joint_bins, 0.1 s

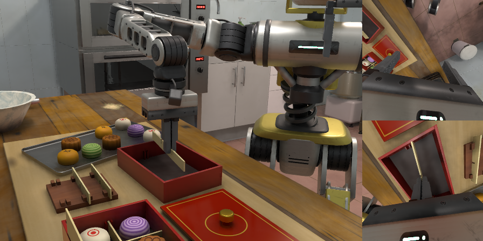R joints 118 64 -122 115 -82 80 8, 392 -290 88, 0 0 -100, 63 -78 0, 2. L joints 125 23 -92 89 122 -102 69, 398 68 312, 0 0 -100, 0 100 0, 110. Torso joints 335. Base. Camera 1115 -53 386, -92 -27 -30, -28 96 1

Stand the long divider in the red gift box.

129 127 125 128 128 126 128 0 128 128 128 128 128 128 128 255 128 128 128 128
